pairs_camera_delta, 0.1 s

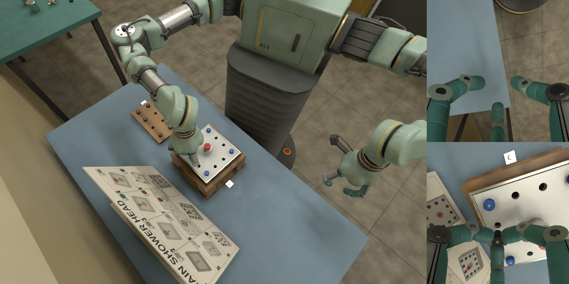R -74 40 763, 1 48 88, 100 6 -5, 11, tips 0 -14 132, 12 6 132, -12 6 132. L 360 114 673, 1 48 88, 46 -78 42, 39, tips 0 27 146, 24 -14 147, -24 -14 147. Base. Camera 818, -1 -48 -88

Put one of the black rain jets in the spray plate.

R: position x=+0 y=+3 z=+4 grip=-11 thumb thumb_x=+0 thumb_y=+5 thumb_z=-3 index index_x=-7 index_y=-4 index_z=-4 middle middle_x=+7 middle_y=-4 middle_z=-5 | L: position x=+0 y=+0 z=+0 grip=+1 thumb thumb_x=+0 thumb_y=+0 thumb_z=+0 index index_x=+0 index_y=+0 index_z=+0 middle middle_x=+0 middle_y=-1 middle_z=+0 | base forward=+0 left=+0 turn_left=+0.0
